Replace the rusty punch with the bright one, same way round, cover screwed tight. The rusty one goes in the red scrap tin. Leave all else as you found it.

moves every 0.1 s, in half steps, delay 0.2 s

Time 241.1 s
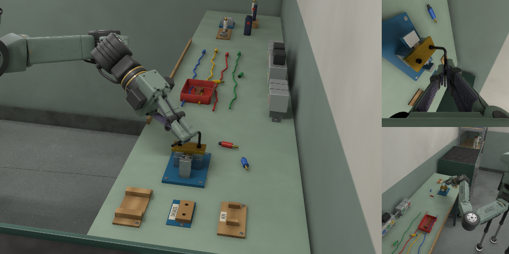C527 R498611464566550444538413468004e437602583

hold
hold
hold
hold
R496502507501516502500
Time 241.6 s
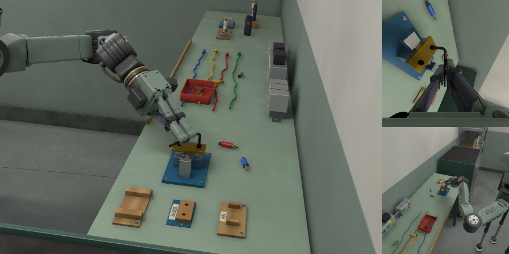C527 R498612464564550441537413466004e436603585

R493504512501534502500
R492502517501540502500
R494502516500536500500
R497502518502536499500
R498502517502536499500
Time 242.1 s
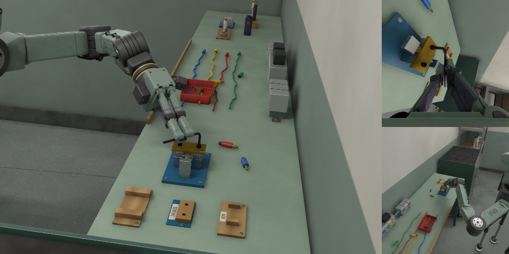C527 R497612467545550426527413458004e429601591

R499502519502536501500
R501502518502536499500
R501502518500536500500
R503502520500538500500
R503502520502538499500e529516469
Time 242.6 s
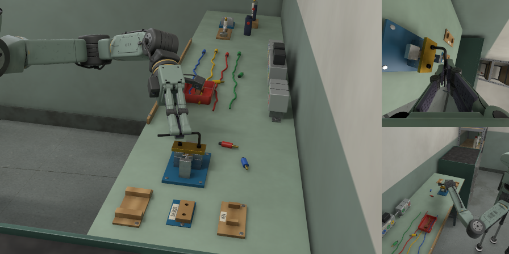C527 R496612471514549414509413451004e430611588

R505502519502538499500e533502468
R507502519502538499500e534500466
R510502520502538499500e537492463
R512502520502538499500e540488458
R512502520502538499500e542482455
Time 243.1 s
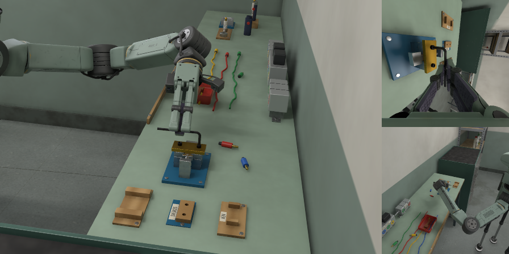C527 R497612475486549414493413451004e439613579

R514502519502538499500e542476451
R516502519502538499500e541472447
R517502518501538498500e544468440
R519502516501534498500
R514500513501522498500
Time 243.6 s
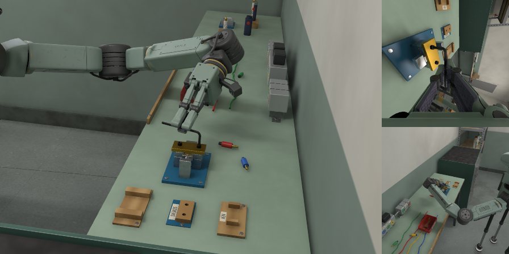C527 R499612478456549425476413457004e450608565

hold
hold
R502502499501486498500
R495502495502476499500
R496500495502480499500
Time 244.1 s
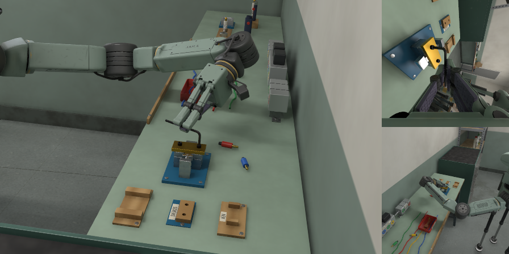C527 R499612479451550428473413458004e452606562

R499496498501490502500
R497486497500488500500
R492478494500478500500e477498537
R484484486500456500500e452508567
R480494479500436500500e428520586
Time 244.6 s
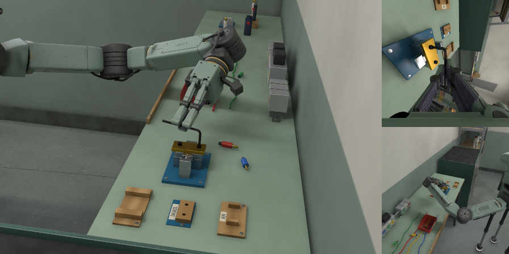C527 R498609477467551420483414452004e447608570

R479498477499428498500e422510586
R481498476499426498500e428486576
R485498475498432501500e444456559
R487498477498436501500e455428548
R490500480500442500500e474412528
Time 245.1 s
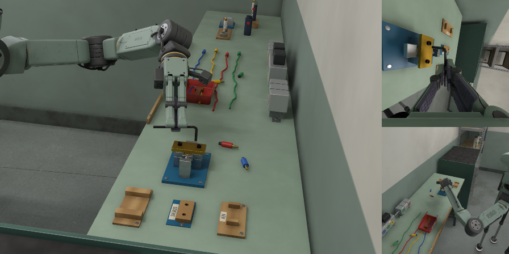C527 R493608471518551416512414450004e430605590

R493500481499446498500e494434508
R497502482499448498500e515462487
R500500479500444500500e541482468
R504500478500434500500e570494439
R509496481498428501500e589484409
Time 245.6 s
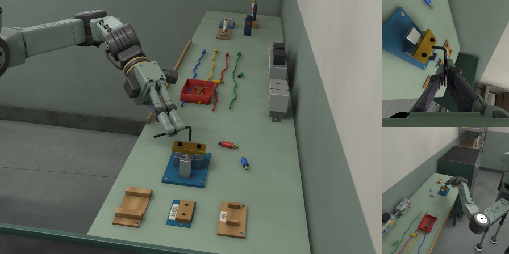C527 R492609465561551440537414464004e430591590

R512496482498424499500e597468386
R515500486499422498500e596458359
R516500489502422499500e585460348
R512502492502428501500e562454358
R512508497502440499500e535444380
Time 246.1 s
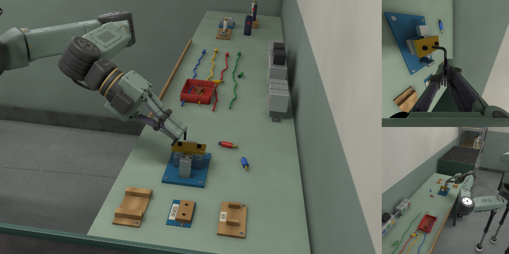C527 R495609461585550486550413494004e454584559

R508508500500458500500e516450421
R504504499500480500500
hold
hold
hold
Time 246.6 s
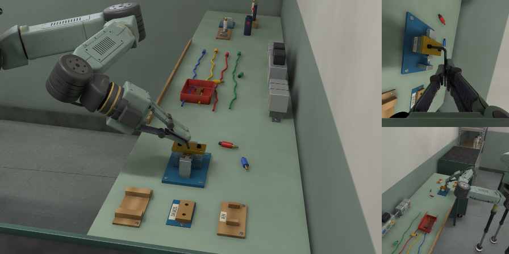C527 R497610460586550514549413509004e458575541

R499504502499502502500e496492509
R499508502499506504500e494488514
R497508503499510502500e490484517
R494506502498512501500e487478522
R494504502500512500500
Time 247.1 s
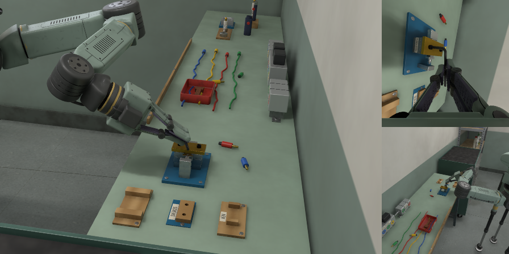C527 R496611461586551509550414508004e457572544

R496506501501508502500
R498504501501504502500
hold
hold
R492502502500516500500
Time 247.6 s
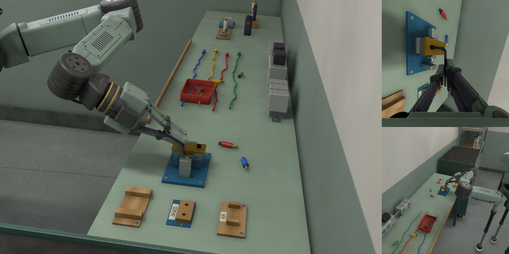C527 R495612461586551504551414504004e456571547

R487502504500532500500
R485500506499536502500
R486500508499536502500
R486502508501538502500e458508580
R484502511501538502500
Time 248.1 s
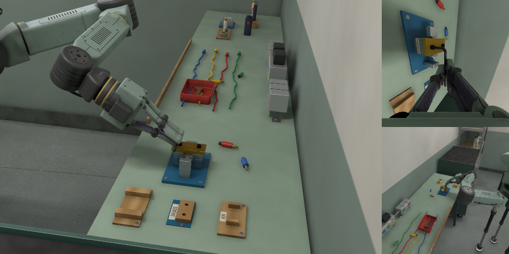C527 R493612462584551482550414492004e450573562

R485502513502538501500
R487502512502538501500
R487502514501538502500
R488502516500538500500
R488502516502538499500e440490552
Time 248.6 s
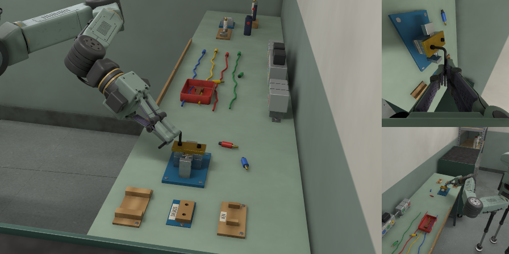C527 R489612464572551453545414475004e436577583

R488504518502536501500
R489504520502536501500
R489504522502538501500
R491502521504536501500e458454514
R494502522504530499500e478512517
